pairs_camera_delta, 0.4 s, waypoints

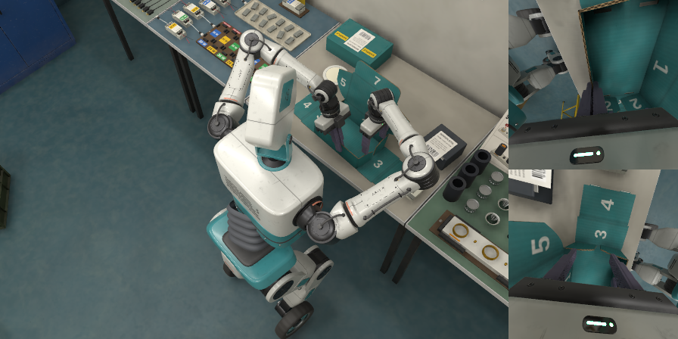R 433 -97 1731, 12 48 87, -74 63 -25, 82. L 318 -83 1773, 30 69 66, 76 -59 28, 3. Base. Camera 1556, -9 -51 -86

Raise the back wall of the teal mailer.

R: position x=-3 y=+10 z=+14 rotation rx=-1.7 ry=-1.5 rz=+1.1 grip=-21 | L: position x=+6 y=-4 z=+3 rotation rx=+0.1 ry=-0.6 rz=-1.6 grip=-2 | base forward=+0 left=+0 turn_left=+0.0
